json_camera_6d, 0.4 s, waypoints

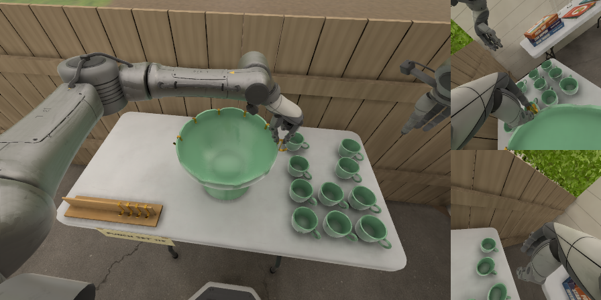R 492 -66 543, -1 62 78, 84 -41 34, 34, tips 14 25 134, 25 76 136, 6 76 136, -11 77 131. L 173 -34 630, 0 64 77, -99 -10 8, 1, tips 16 -37 134, 19 -60 137, 7 -48 68, -11 -46 60. Base. Head 7 50. Camera 725, 0 -64 -77
{"right": {"position": [0.492, -0.066, 0.543], "rotation": [-0.535, -0.666, 0.520, 0.845, -0.414, 0.340], "gripper": 0.034, "thumb": [0.014, 0.025, 0.134], "index": [0.025, 0.076, 0.136], "middle": [0.006, 0.076, 0.136], "ring": [-0.011, 0.077, 0.131]}, "left": {"position": [0.173, -0.034, 0.630], "rotation": [-0.129, 0.763, -0.634, -0.992, -0.098, 0.084], "gripper": 0.001, "thumb": [0.016, -0.037, 0.134], "index": [0.019, -0.060, 0.137], "middle": [0.007, -0.048, 0.068], "ring": [-0.011, -0.046, 0.060]}, "base": [0.000, 0.000, 0.000], "head": [0.119, 0.878]}

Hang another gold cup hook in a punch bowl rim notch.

{"right": {"position": [0.492, -0.066, 0.543], "rotation": [-0.535, -0.666, 0.520, 0.845, -0.414, 0.339], "gripper": 0.034, "thumb": [0.015, 0.025, 0.134], "index": [0.025, 0.076, 0.135], "middle": [0.006, 0.076, 0.136], "ring": [-0.011, 0.077, 0.131]}, "left": {"position": [0.170, -0.028, 0.641], "rotation": [-0.039, 0.777, -0.629, -0.999, -0.020, 0.038], "gripper": 0.000, "thumb": [0.022, -0.051, 0.130], "index": [0.020, -0.044, 0.131], "middle": [0.007, -0.048, 0.068], "ring": [-0.011, -0.046, 0.061]}, "base": [0.000, 0.000, 0.000], "head": [0.118, 0.878]}
